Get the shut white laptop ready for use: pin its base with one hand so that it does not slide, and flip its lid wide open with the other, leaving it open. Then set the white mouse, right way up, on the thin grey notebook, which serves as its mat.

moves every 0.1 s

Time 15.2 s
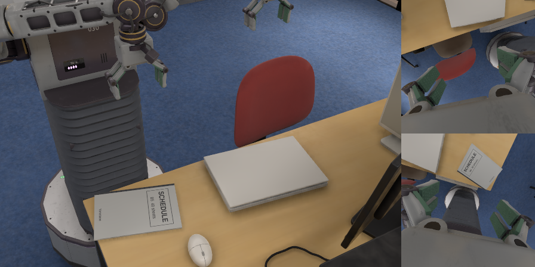C539 R458656492500600501410500456112e359614492 L551648572500600500410500455112e509608663

R498499501 L498498501
Le505503498
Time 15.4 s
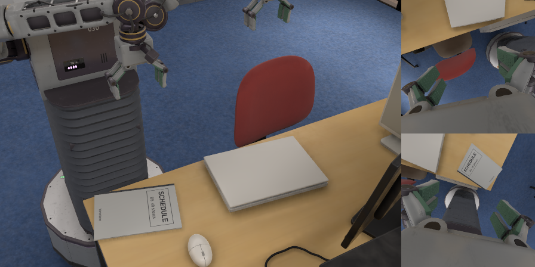C539 R458656492500600501410500456112e359614492 L551648572500600500410500455112e509608663

Le509509499
R499498500 Le511512499
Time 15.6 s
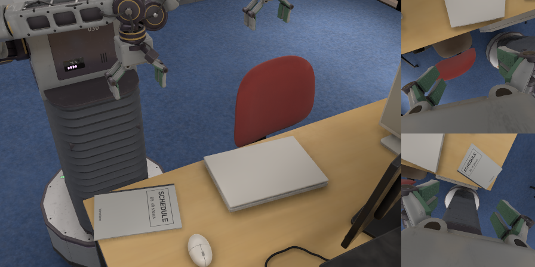C539 R458656492500600501410500456112e359614491 L551648572500600500410500455112e511610663

L499499500e512513498
R499499501500500500460 Le512513499
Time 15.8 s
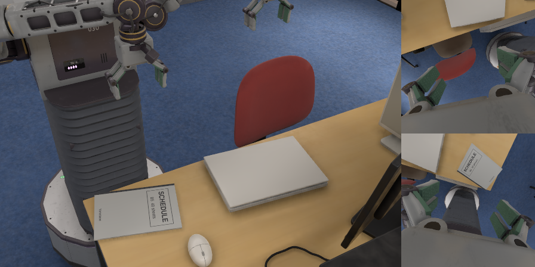C539 R458656492500600501410500456110e359614492 L551648572500600500410500455112e513613663

R498503503500500499460 L499502503497502501500e506512504
R496507506500500499460 L499507505493505502500
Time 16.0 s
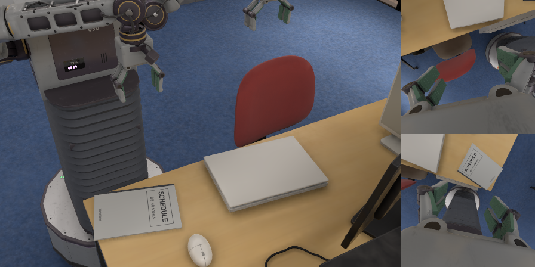C539 R458657493500600501410501456078e358614491 L551649572499600497410498457112e514616664

R495511508500501499460 L498512507491508503500e499517516
R497513509501501498460 L499514507489509504500e498518518
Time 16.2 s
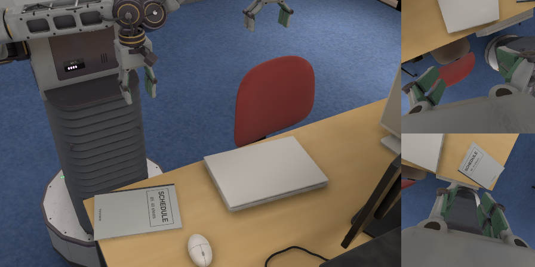C539 R457660495501600501410501456044e357615491 L551653574496599489407492464112e514620668

R497516509501501498460 L499515507488510505500e500523518
R498519510501501497465 L499519505487513506500e502526516
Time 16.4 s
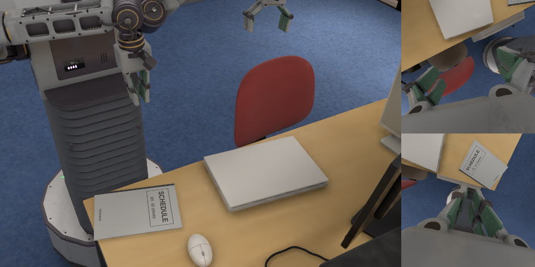C539 R457664497503600501410503457009e356616490 L551656575490598480405485473112e514625673

R500523511501501496500 L499523503487515507500
R505528509502503493500 L498527494488518508500
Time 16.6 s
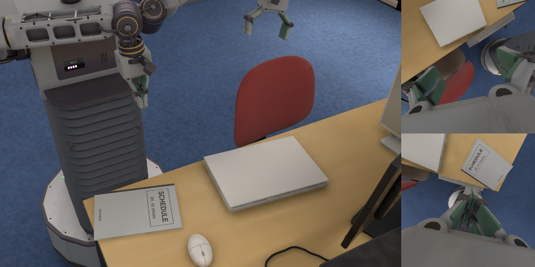C539 R458670499507600502409507458000e355618488 L551662575482594472404477487112e514631677

R511535506503504491500 L497531483490521508500
R515533502503504490500e499516492 L496528474496519505500
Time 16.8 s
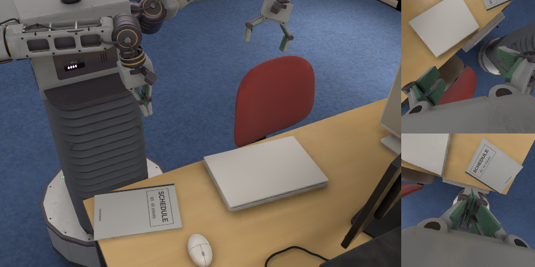C539 R461678500513599504409514462000e353622486 L551669570471591470404471504112e517636675

R516524498503504491500 L496521471502513501500
R515516495502504491500 L495514471505508498500
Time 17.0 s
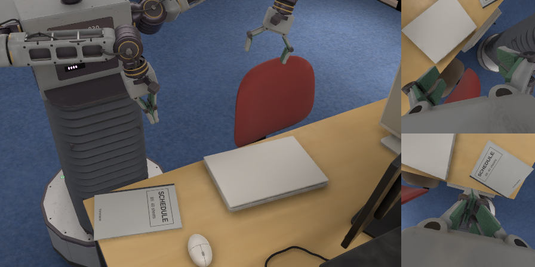C539 R465683499520598505409520465000e353625485 L550674564469592475405471512112e524641669

R512512496502503492500 L494510474505505497500
R510509497501502494500 L495508479505503497500
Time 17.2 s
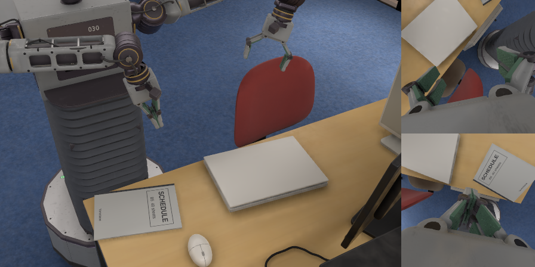C539 R467686498525597506409526467000e353627483 L549676558470593480405472514112e530647662

R509507497501502495500 L496506482505502497500
R509506497501502495500 L496506482505501496500
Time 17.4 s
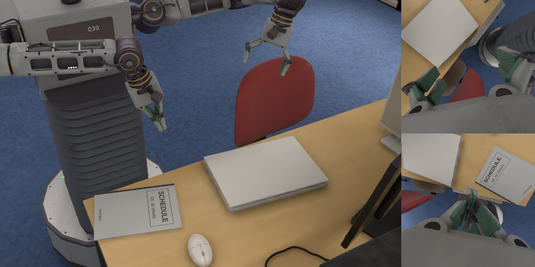C539 R470688497528596506410529468000e354629483 L548678554472595484404474514112e534655655

R508506497501502495500 L496506482505501496500e515540463
R507506497501502495500 L495505481505501496500e511531464
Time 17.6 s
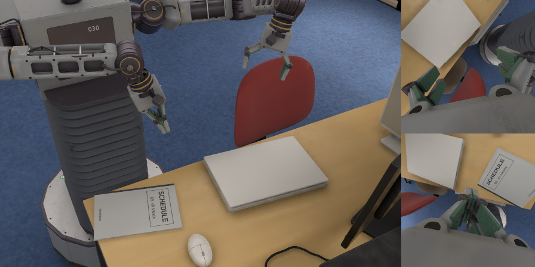C539 R472689496532595506410532470000e354630482 L548679550474596488404476514112e537664647

R507506497501501496500 L495504481504501495500
R507507497501501496500 L494505481505500495500e506518468
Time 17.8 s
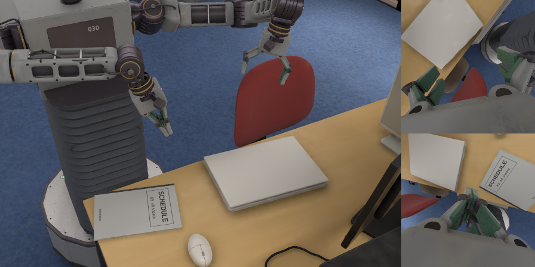C539 R474691496534594507411535471000e354632482 L547681545478597491403479514112e539669640

R508507497501502495500 L495506480505500495500e505511469
R509507497502502494500 L494507477505500493500e505501469
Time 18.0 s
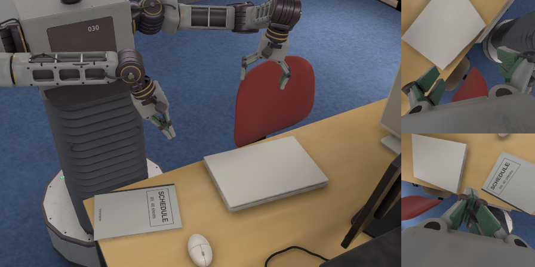C539 R476693495538592507412538473000e354633481 L546683541482598495402482513112e540671634

R510509497502503494500 L493508474506499492500e504497470
R512511496502503493500 L492509470506498490500e503496467
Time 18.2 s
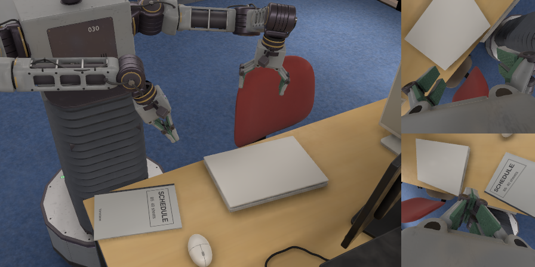C539 R479695494542590508413543476000e354635481 L545685534488599500401488511112e541670627

R515515496502503491500 L491514462507497487500e502493459
R517521496503504490500e505517496 L489520455508496484500e500494450
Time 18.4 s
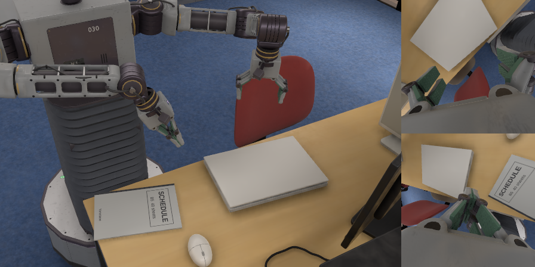C539 R482700493548587508415549478000e355638480 L543689526498600505400498508112e541669619

R518524497503505489500e504517496 L487524450507494481500e496497444
R518525499503505488500e505518496 L485527449506494479500e492499443
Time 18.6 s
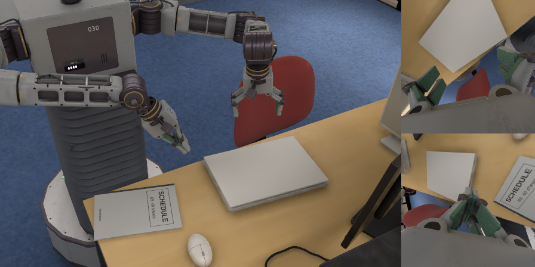C539 R487705492555583508419556483000e356641479 L540694514512599511401512504112e540667607

R516529502503505488500 L485530451504494477500e488503447
R515530504503505488500 L484531453501494476500
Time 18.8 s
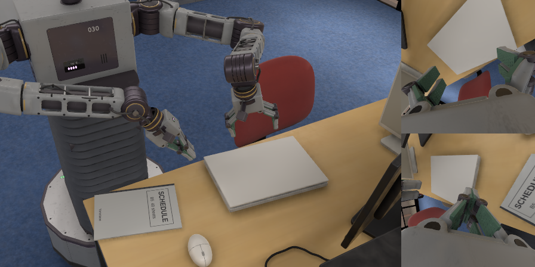C539 R491712492563578508423563487000e356646478 L537701504528595515404529500112e538668595

R513532506503505488500 L484534455499493476500
R512532507502505488500e508519499 L484537457497494476500
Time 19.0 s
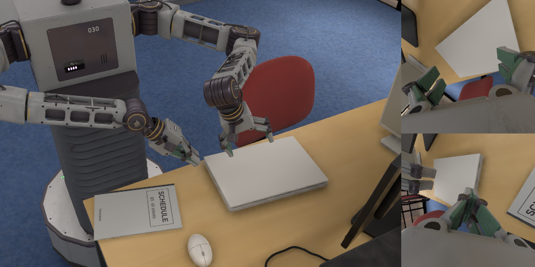C539 R494720493569572507429570491000e357651478 L534709494544588516411545495112e534670584

R510535509502504490500e510521500 L483540459496495475500
R508536512502503492500e509528500 L483540462495496477500
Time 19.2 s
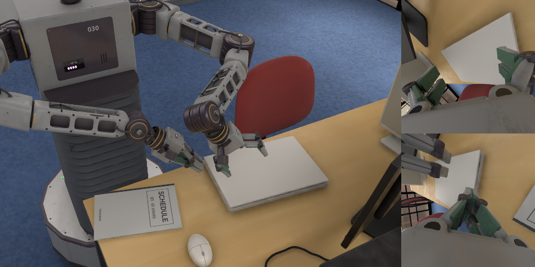C539 R496728495574567506433574494000e359654478 L531718485559579516421561490112e528672575

R505535513e510530501 L483540466495497483500
R504530512 L485536472496499490500
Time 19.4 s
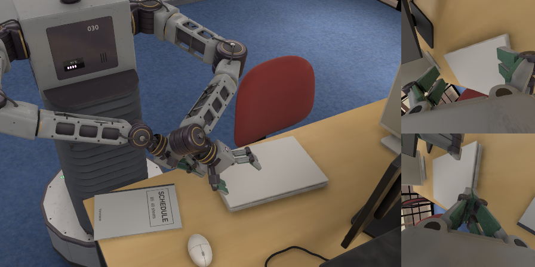C539 R498735497576565506435576495000e361660478 L527726478567573515429569486112e522675566

R502526510 L488531481
R502515507 L492519487
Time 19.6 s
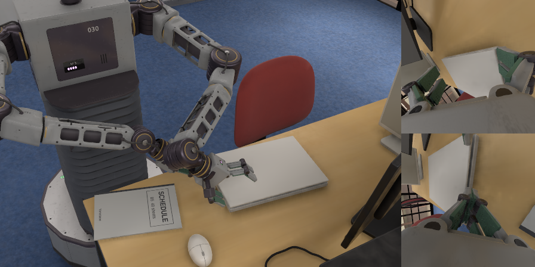C539 R498741499575565506435576495000e363666479 L525731473568571515430570486112e517679562

R500507504 L495511495
R499501502
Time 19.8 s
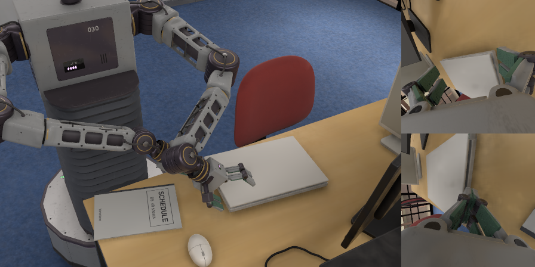C539 R499742500576565505435576495000e363668479 L524734473568572514430570486112e515680560

L500499501
hold
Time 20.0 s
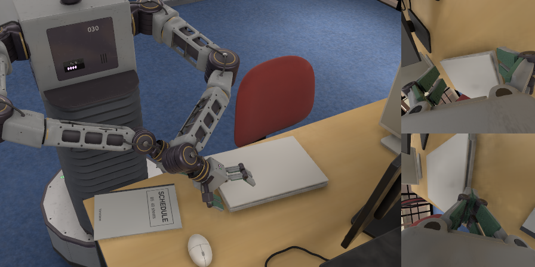C539 R499742500576565505435576495000e363668479 L525734473568572514430570486112e515680560

R499499501
L499499501
L498498501
hold
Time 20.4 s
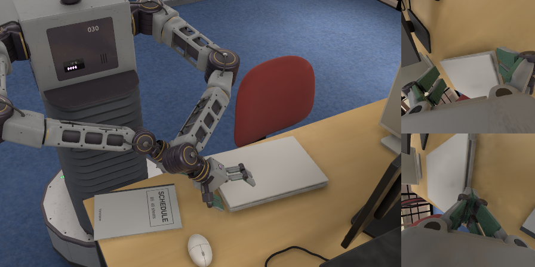C539 R499742500576565505435576495000e363668479 L524734473568572514429569486112e516680560

L499497501
hold
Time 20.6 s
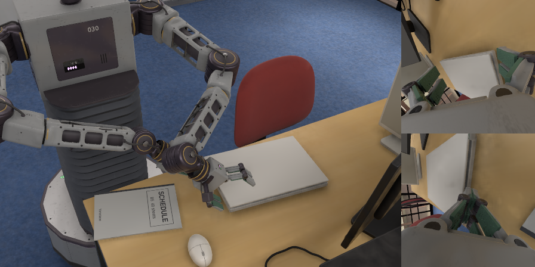C539 R499742500576565505435576495000e363668479 L524734473568572514429569486112e516680560

L499498501
hold
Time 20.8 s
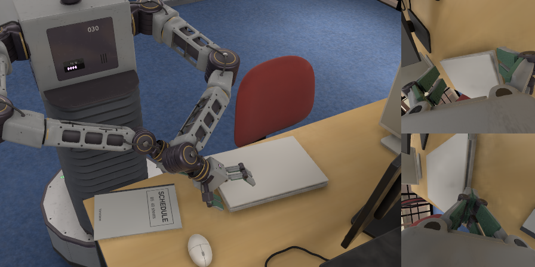C539 R499742500576565505435576495000e363668479 L524733473568572514429569486112e516680560

R502504501e506501502 L501504501
R507513502e513509505 L504512502
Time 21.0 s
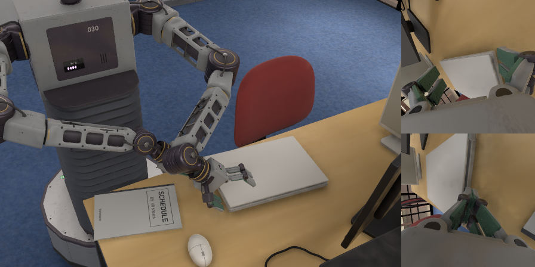C539 R500744500576565505435576495000e364668479 L525735473568572514429569486112e516680561

R509517503500501500500e514513506 L506514503
R508512503e511509505 L507511504
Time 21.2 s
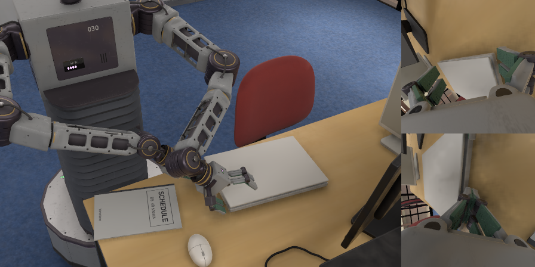C539 R502748500575566505435576496000e367671480 L527739473568572514429569486112e516681561

R506505503 L506506504
R504501503 L505500503
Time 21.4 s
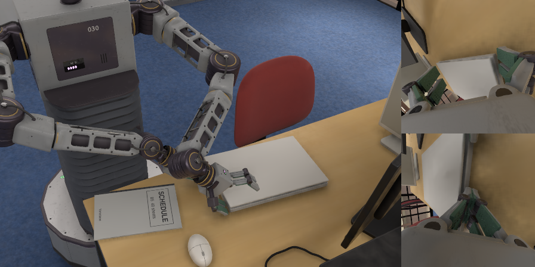C539 R503748501576565505435576496000e368672481 L528740474568572514429569486112e516682562

R502501502500500500500 L503496502
L503495501
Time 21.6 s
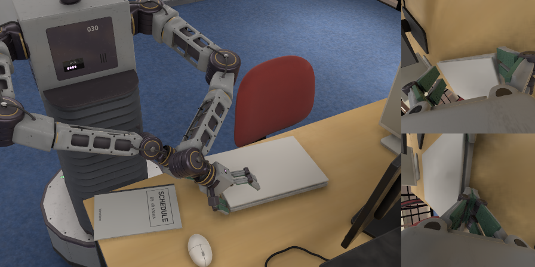C539 R503748501576565505435576496000e368672481 L529739474568572514429569486112e517682562

R501502502 L503493501
L502492501
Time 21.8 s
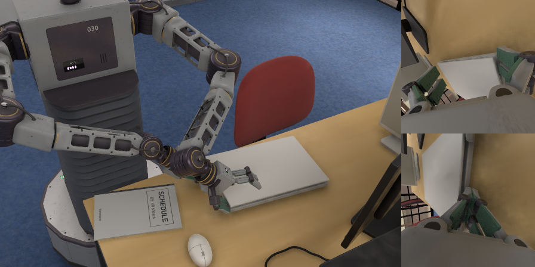C539 R504748501576565505435576496000e369672481 L529738474568572514429569486112e517682563

L501489502498500499500
L500487504495500498500
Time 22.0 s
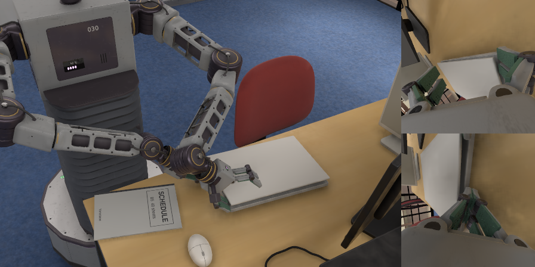C539 R504748501576565505435576496000e369672481 L530736475569572512430570484112e518681563

L500481506492500497500
L499474507490500496500
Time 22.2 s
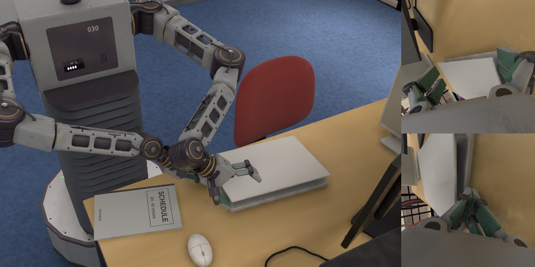C539 R504748501576565505435576496000e369672481 L529732476570571507432570479112e520680566

L498470509489500495500
L496469511488500496500
